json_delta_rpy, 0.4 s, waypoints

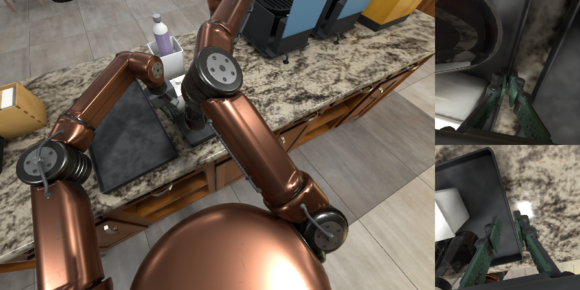R 723 -337 151, 0 1 -100, 6 -100 -1, 26. L 668 -84 30, 1 -9 -100, -7 99 -9, 6. Camera 165 -31 642, 42 -23 -88, -47 -88 0

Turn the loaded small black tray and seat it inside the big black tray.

{"right": {"position": {"x": 0.4, "y": -0.8, "z": -103.3}, "rotation": {"roll": -0.2, "pitch": -0.4, "yaw": 0.5}}, "left": {"position": {"x": -0.3, "y": -0.4, "z": 3.7}, "rotation": {"roll": -1.9, "pitch": -0.3, "yaw": -0.2}, "grip": 0.00}}
